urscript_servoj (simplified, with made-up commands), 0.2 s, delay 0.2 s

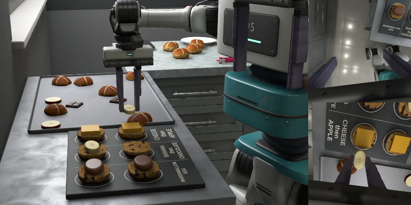R joints 86 52 -76 122 93 -101 -3, 377 -206 75, 0 0 -100, 95 -30 0, 31. L joints 134 60 -96 110 123 -112 55, 345 283 272, 0 0 -100, 0 -100 0, 128. Torso joints 365. Base. Camera 891 872 465, -46 -84 -30, -88 48 0
right: servoj([1.4985, 0.9111, -1.3303, 2.1217, 1.6314, -1.7541, -0.0546])
right: rq_move(192)
left: servoj([2.3404, 1.0438, -1.6721, 1.9169, 2.1491, -1.9567, 0.9684])
left: rq_move(0)
set_torso([0.365])
set_base([0.000, 0.000, 0.0000])

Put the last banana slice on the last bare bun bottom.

right: servoj([1.5297, 0.5872, -1.3776, 1.9108, 1.5970, -1.7377, 0.0718])
right: rq_move(193)
set_base([0.000, 0.000, 0.0001])
